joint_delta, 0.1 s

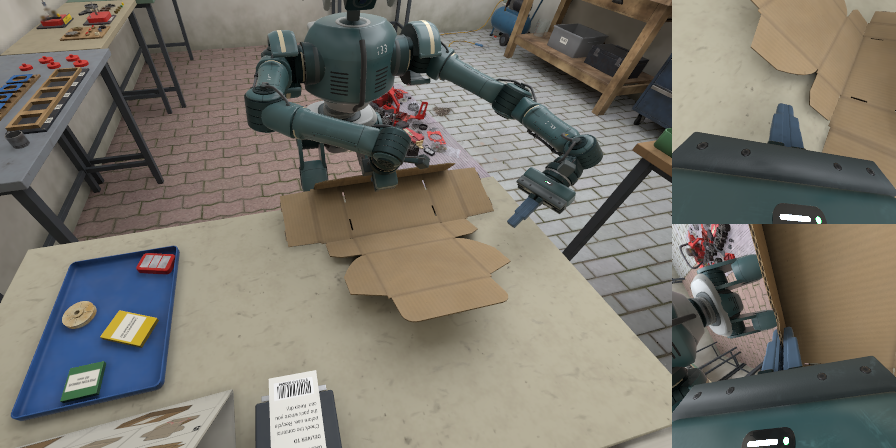R joints 95 15 -94 67 -51 106 -32, 435 -46 96, -58 11 -81, 81 -1 -59, 3. L joints 73 41 -61 55 -67 72 -65, 639 236 67, 26 -72 -64, -94 -34 0, 0. Torso joints 253. Base. Camera 1047 -303 618, -66 17 -73, 24 97 1

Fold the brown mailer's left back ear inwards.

R441428480332494558418497 L500500499500499500502501 B500500500
